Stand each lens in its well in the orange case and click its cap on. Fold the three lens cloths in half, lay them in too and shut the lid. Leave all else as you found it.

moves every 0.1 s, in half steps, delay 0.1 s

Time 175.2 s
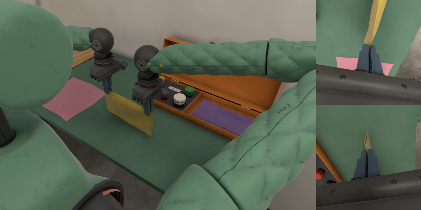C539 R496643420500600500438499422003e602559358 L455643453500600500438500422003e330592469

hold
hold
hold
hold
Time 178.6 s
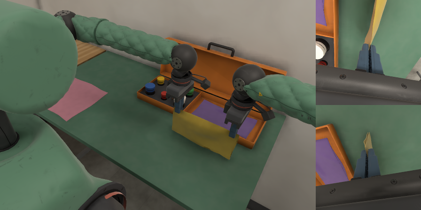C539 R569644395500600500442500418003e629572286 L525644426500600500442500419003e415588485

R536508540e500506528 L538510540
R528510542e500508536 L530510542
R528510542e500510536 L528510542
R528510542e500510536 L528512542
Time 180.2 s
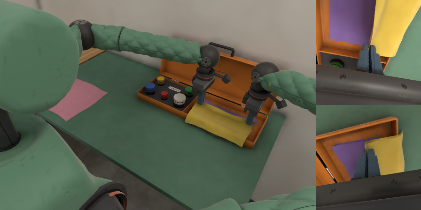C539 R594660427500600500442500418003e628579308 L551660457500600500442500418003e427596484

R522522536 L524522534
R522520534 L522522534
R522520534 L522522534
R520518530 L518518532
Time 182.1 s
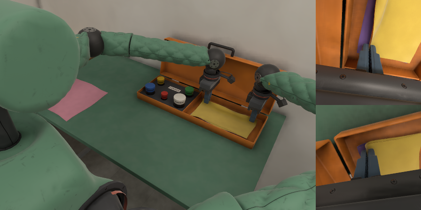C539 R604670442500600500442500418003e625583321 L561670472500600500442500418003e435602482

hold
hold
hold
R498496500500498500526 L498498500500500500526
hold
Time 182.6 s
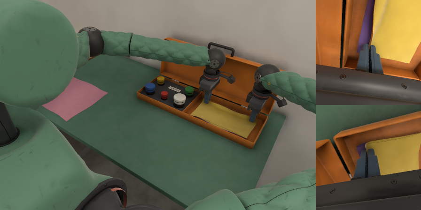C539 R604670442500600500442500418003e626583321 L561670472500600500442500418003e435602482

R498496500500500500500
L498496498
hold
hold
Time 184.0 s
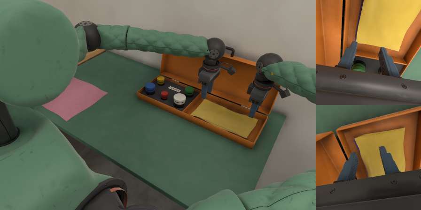C539 R600656439500600500443500418045e626578316 L557656469500600500442500418045e431595483

R416452491 L416456493
R408476507 L408476509500498500500
R402490517 L402492517
R402496521500500500503e478494564 L402496519e414504511
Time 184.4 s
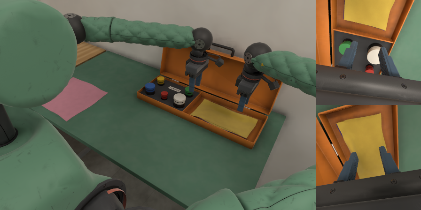C539 R585647436500600500443500418045e625571318 L541646467500600501443501418045e416590486

R404498519 L402498519e412506507
R402496519 L402496519500500500503e414502503
R402496519 L402498519
R402498521 L402500521
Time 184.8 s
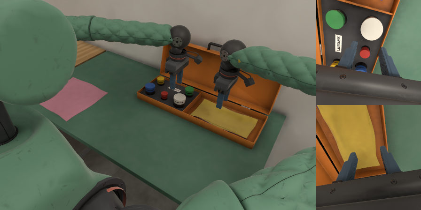C539 R565646441500600501443500418048e621568329 L522646471501600501443501418047e396590487

R404496523e468496574 L402496521
R404498521500498500500 L404498519
R402498519 L404496521
R404498517 L404498519
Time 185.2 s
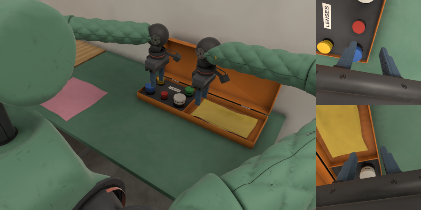C539 R545646445500600500443500418048e614567342 L502646475501600501443501418048e375590485

R406498519 L406496519
R406498519e454500572 L406498519e414504477
R406498519e450498572 L406498519e418502473
R404496519 L404498519e414504469
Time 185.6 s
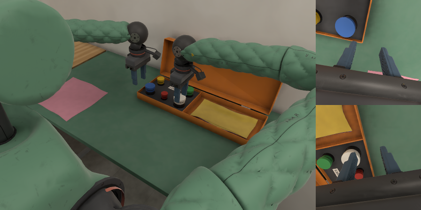C539 R526647449500600500443500418048e606566355 L482647479501600501443501418048e356592480

R404498519e446508572 L404496519e416508467
R406498519e444508572 L406496519e420510463
R404494521e440500572 L404494519e420504461
R406502517e438510568 L406502517500498502500
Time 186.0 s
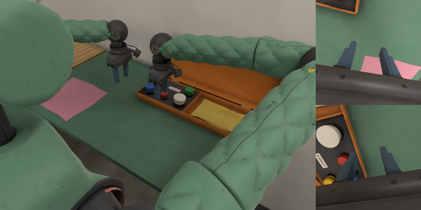C539 R506646454500600500443500418048e596564369 L462646484501600501443501418048e336592472

R404498519e432506568 L404496519
R406498519 L404496519
R406498519 L404496519500500500500
R404496519 L404496519
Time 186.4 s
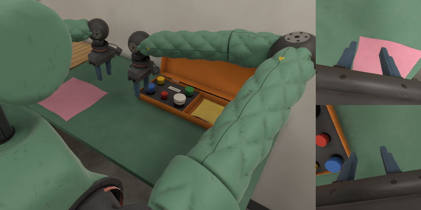C539 R486647458500600500443500418048e583564381 L443647488500600500444501417048e319593462

R406496519500498500500 L406496519
R406496519500498500503 L406498519
R408498519 L408498519
R406498519 L406498519
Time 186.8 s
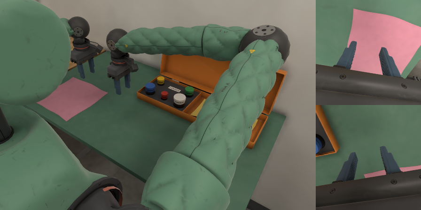C539 R466647462500600500444500417048e569565392 L423647492501600500444501417048e304595450

R404498519e414512551 L404496519
R406496519e412510547 L406496519
R406496519e410512545 L406496519
R408500517 L406500519500498500503
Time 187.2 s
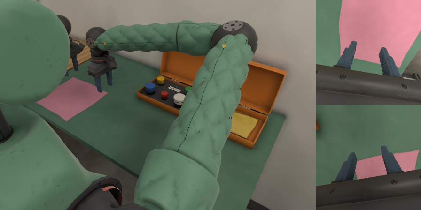C539 R447647466501600500444500417051e552566402 L403647496501600500444501417048e292595437

R412514517 L412514517
R420532515 L420530513e470506456
R440544510 L442542508e482508472
R464546504e462532516 L464544504e492508486
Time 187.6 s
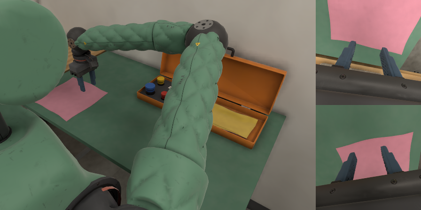C539 R428650470501600500444500417051e536569409 L385651500501600500444500417051e283596425

R484534500e472528514 L484534500
R494520498 L492520498
R496510496
L498500498
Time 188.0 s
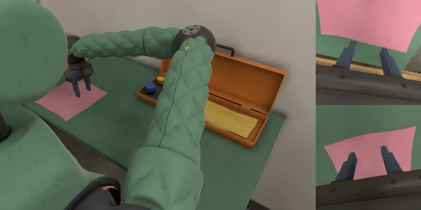C539 R423658471500600500444500417051e531573411 L379659501501600500444500417051e281597421

hold
hold
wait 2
R502498496 L504496496
R504498496 L506496496
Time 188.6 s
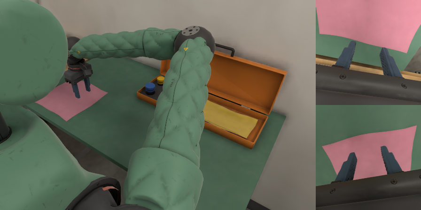C539 R423659471500600500444500417051e531574411 L379659501501600500444500417051e281597421

hold
R502496496
hold
L500496496
R502498498
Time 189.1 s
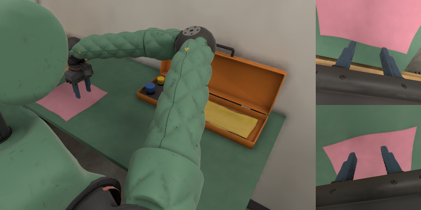C539 R423659471500600500444500417051e531574411 L380659501501600500444500417051e281597422

R502502498 L500500498
R502510498 L500508498
R500520496 L500520498
R500530498 L500530498500502502500
R500542498 L500542498
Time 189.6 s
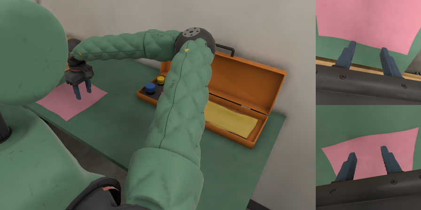C539 R424661471500600500444500417051e531575411 L380661501501600500444500417051e281597422

R502548498 L500548498
R502544498 L500542498
R502532498 L500532498
R500520496 L500518498
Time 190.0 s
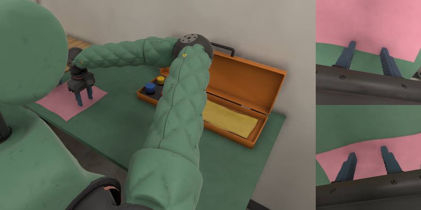C539 R424671471500600500444500417051e530580412 L379671501500600500444500417051e282597423

R500510496 L500510498
R500502498
hold
L500496498500500500497
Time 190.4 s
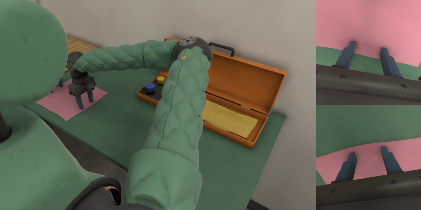C539 R424674471500600500444500417051e530582412 L379674501500600500444500417051e282597423

hold
hold
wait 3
R500498498 L500498496500500500503
R500500498 L500500496
